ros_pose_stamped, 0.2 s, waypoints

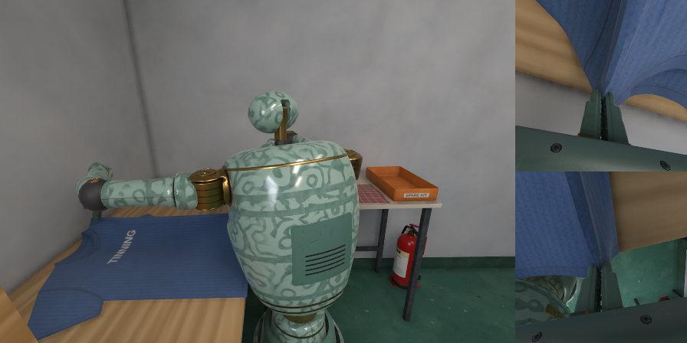R 308 67 891, 10 -3 -99, 93 -36 10, 4. L 534 652 889, 21 29 -94, -93 36 -9, 4. Base. Camera -562 328 1357, 89 -32 -31, -35 -93 -4
right_pose: {position: {x: 0.3077, y: 0.0672, z: 0.8909}, orientation: {x: 0.825, y: 0.562, z: 0.031, w: 0.040}}
right_gripper: {position: 0.0037}
left_pose: {position: {x: 0.5338, y: 0.6523, z: 0.8888}, orientation: {x: -0.561, y: 0.808, z: 0.059, w: 0.170}}
left_gripper: {position: 0.0036}
base: {forward: 0.0000, left: 0.0000, turn_left: 0.000}

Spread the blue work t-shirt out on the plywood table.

right_pose: {position: {x: 0.3362, y: 0.0446, z: 0.9687}, orientation: {x: 0.795, y: 0.588, z: 0.093, w: 0.121}}
right_gripper: {position: 0.0002}
left_pose: {position: {x: 0.5127, y: 0.6466, z: 0.9660}, orientation: {x: -0.601, y: 0.766, z: -0.013, w: 0.227}}
left_gripper: {position: 0.0049}
base: {forward: 0.0000, left: 0.0001, turn_left: -0.001}
